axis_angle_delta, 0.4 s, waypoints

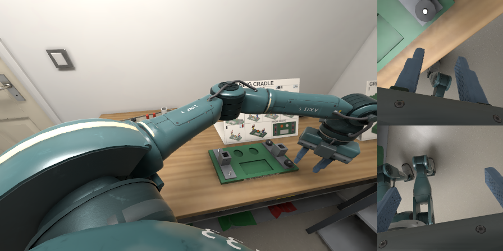R 329 -319 322, 0 0 -100, 0 -100 0, 110. L 553 4 104, 0 0 -100, 10 -99 0, 41. Base. Head 49 37. Camera 86 66 461, 52 61 -60, 76 -65 0

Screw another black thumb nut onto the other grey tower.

left position: -4.9 12.3 -0.3; rotation: 0.01 -0.01 1.00 10.5; gripper: 4.3
base: 0.0 0.0 0.0
